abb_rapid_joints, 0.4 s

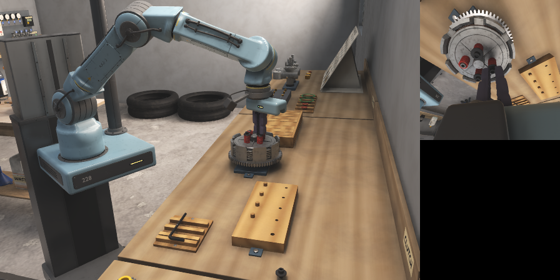R joints -14 47 25 69 -42 80 -77, 617 285 115, 0 1 -100, 100 7 0, 9. Torso joints 482. Base. Camera 1305 -438 460, -73 59 -35, 64 77 -5
MoveAbsJ [-14.4,46.9,24.7,69.1,-41.6,79.8,-77.5], vmax, fine, tool0;
g_MoveTo 8.7;
Set_torso [482.2];
Set_base [0.0,0.0,0.0];

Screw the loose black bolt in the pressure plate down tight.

MoveAbsJ [-19.7,46.2,14.7,68.1,-33.6,79.0,-32.2], vmax, fine, tool0;
g_MoveTo 0.0;
